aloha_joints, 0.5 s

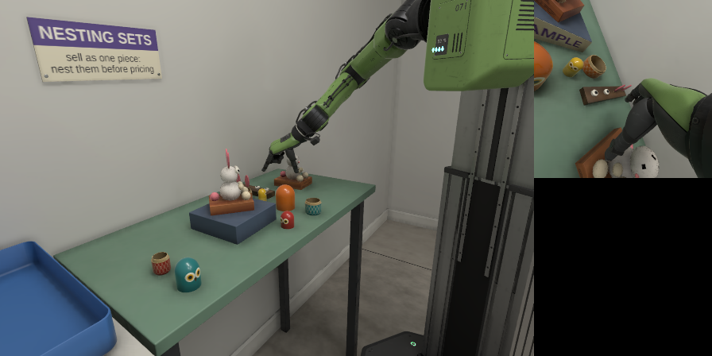R joints -40 68 121 -63 71, 331 -463 78, -4 -33 -94, 92 -38 9, 71, tips 15 -12 123, 15 104 124, 6 44 75, -10 40 66. Torso joints 812. Base. Camera 726 524 376, -32 -90 -29, -94 34 -5
[-0.701, 1.190, 2.117, -1.108, 1.247, 0.74, 0.015, -0.012, 0.123, 0.015, 0.104, 0.124, 0.006, 0.044, 0.075, -0.010, 0.040, 0.066, 0.812, 0.000, 0.000, 0.000]

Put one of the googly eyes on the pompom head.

[-0.700, 1.187, 2.113, -1.105, 1.245, 0.50, 0.015, 0.005, 0.121, 0.015, 0.090, 0.125, 0.006, 0.043, 0.075, -0.010, 0.040, 0.066, 0.812, 0.000, 0.000, 0.000]
